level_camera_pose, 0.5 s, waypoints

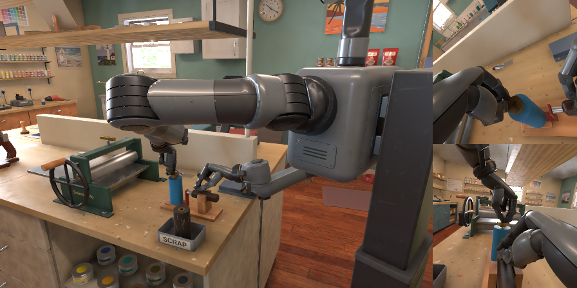R -67 425 870, -72 68 -13, -59 -50 64, 0, tips 16 40 123, 24 50 125, 6 47 122, -13 41 62. L -174 391 920, -1 100 0, 0 0 -100, 0, tips 16 -50 117, 25 -59 124, 6 -56 122, -14 -43 56. Base. Camera 529, 0 29 96, 100 1 0
R483606468428568487441450564000t500500500i500500500m500500500r500500500 L457598480499600500500500400000t500500500i500500500m500500500r500500500 B500500500

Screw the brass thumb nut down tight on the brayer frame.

R483609468429569487441451564000t502512496i500496498m500500501r500500498 L457599480500600499431500428004t501514506i500500501m500499502r500501502
